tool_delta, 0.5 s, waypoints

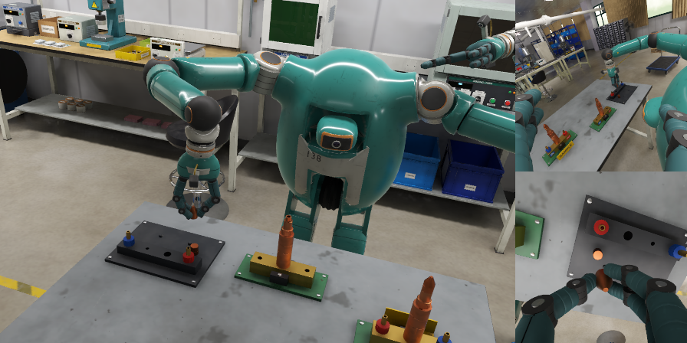R -107 552 833, -8 100 0, -100 -8 -3, 8, tips 0 -13 145, 12 11 147, -12 13 147. L 471 231 1039, -89 19 -41, -33 34 88, 126, tips 0 75 145, 12 -74 147, -12 -74 147. Base. Camera 681, 3 47 88, 100 -6 0

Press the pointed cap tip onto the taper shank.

R553350423500500499492t500516493i500488495m500488495 L500500500 B500500500
